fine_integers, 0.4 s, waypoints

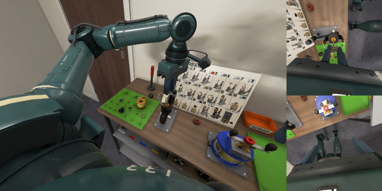R 317 -155 317, 0 0 -100, 0 -100 0, 110. L 413 160 245, 0 0 -100, -97 24 0, 21. Base. Head 37 40. Camera 98 50 484, 61 46 -64, 60 -80 0
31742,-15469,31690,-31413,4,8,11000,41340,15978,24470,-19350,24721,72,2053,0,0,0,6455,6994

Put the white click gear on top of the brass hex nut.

31713,-15399,31685,-31412,5,7,11000,41597,15566,23851,-19448,24653,11,1,-10,21,-2,6432,6995
